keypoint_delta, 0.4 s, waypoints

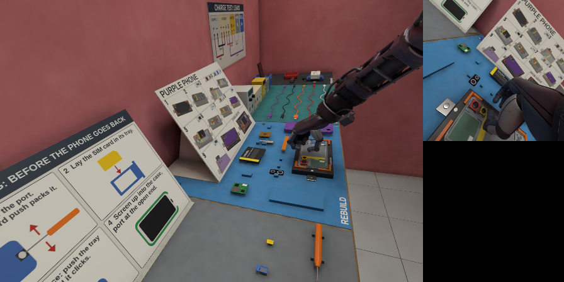R 224 355 573, 0 100 0, -90 0 43, 8, tips 14 25 90, 15 54 91, 5 37 62, -9 34 55, -18 33 50. Base. Camera 1201, -5 45 89, 99 12 0

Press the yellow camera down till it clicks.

R500494500504500498496500502t502501500i500501501m500500501r500500500l500500500 B500500500
